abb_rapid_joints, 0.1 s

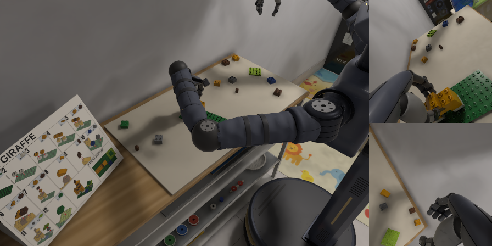R joints 102 54 -68 92 89 -86 15, 569 -261 330, 0 0 -100, 91 42 0, 44, tips 15 17 124, 21 76 125, 4 76 125, -12 77 122, -28 79 109. L joints 81 53 -78 87 111 -68 -47, 562 222 107, 0 0 -100, -24 97 0, 27, tips 15 -26 124, 24 -67 125, 6 -67 125, -10 -43 56, -22 -42 51. Torso joints 569. Camera -72 937 889, 50 -51 -70, -71 -70 0
T_ROB_R: MoveAbsJ [102.4,54.0,-68.2,92.3,89.3,-85.7,15.0], vmax, fine, tool0;
T_ROB_R: g_MoveTo 44.0;
T_ROB_R: Set_thumb [14.6,16.9,124.3];
T_ROB_R: Set_index [21.0,76.0,125.2];
T_ROB_R: Set_middle [4.0,75.8,124.9];
T_ROB_R: Set_ring [-12.4,77.3,121.8];
T_ROB_R: Set_little [-27.6,79.3,109.5];
T_ROB_L: MoveAbsJ [81.1,53.5,-78.2,87.0,110.9,-67.7,-47.5], vmax, fine, tool0;
T_ROB_L: g_MoveTo 26.6;
T_ROB_L: Set_thumb [14.6,-25.7,124.0];
T_ROB_L: Set_index [23.6,-67.2,125.4];
T_ROB_L: Set_middle [5.9,-67.5,124.8];
T_ROB_L: Set_ring [-10.2,-43.4,55.6];
T_ROB_L: Set_little [-22.0,-41.9,50.6];
Set_torso [568.7];

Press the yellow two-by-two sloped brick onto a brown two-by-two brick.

T_ROB_R: MoveAbsJ [102.5,54.0,-68.2,92.2,89.3,-85.7,15.0], vmax, fine, tool0;
T_ROB_R: g_MoveTo 43.7;
T_ROB_R: Set_thumb [14.5,17.1,123.8];
T_ROB_R: Set_index [21.0,76.2,125.2];
T_ROB_R: Set_middle [4.1,76.0,124.9];
T_ROB_R: Set_ring [-12.5,77.1,121.7];
T_ROB_R: Set_little [-27.6,79.1,109.5];
T_ROB_L: MoveAbsJ [81.4,53.3,-78.1,86.9,110.9,-68.2,-47.3], vmax, fine, tool0;
T_ROB_L: g_MoveTo 29.5;
T_ROB_L: Set_thumb [14.6,-23.7,124.0];
T_ROB_L: Set_index [23.6,-69.3,125.4];
T_ROB_L: Set_middle [5.9,-69.5,124.8];
T_ROB_L: Set_ring [-10.3,-43.7,55.4];
T_ROB_L: Set_little [-21.6,-41.9,50.6];
